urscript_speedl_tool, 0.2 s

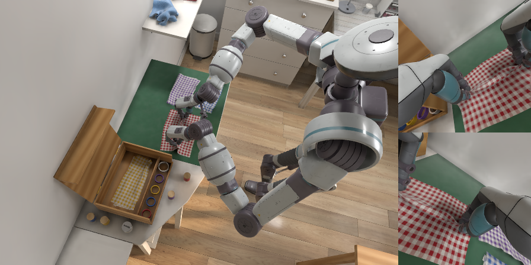R 23 1304 836, -1 100 -2, -97 -1 25, 0, tips 20 43 155, 29 61 154, 6 60 154. L -9 1278 656, -1 100 1, 97 1 -24, 0, tips 21 -45 154, 30 -62 155, 6 -60 154. Base. Camera 1328, 8 87 49, 100 -9 0

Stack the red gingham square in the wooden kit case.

speedl(in_tool([-0.001, -0.003, -0.030, 0.01, -0.02, 0.00]), a=5) # right
rq_move(255) # right
set_thumb([0.000, 0.000, 0.000]) # right
set_index([0.000, 0.000, 0.000]) # right
set_middle([0.000, 0.000, 0.000]) # right
speedl(in_tool([0.000, -0.001, -0.008, 0.00, 0.00, 0.00]), a=5) # left
rq_move(255) # left
set_thumb([0.000, 0.000, 0.000]) # left
set_index([0.000, 0.000, 0.000]) # left
set_middle([0.000, 0.000, 0.000]) # left
set_base([0.000, 0.000, 0.00])
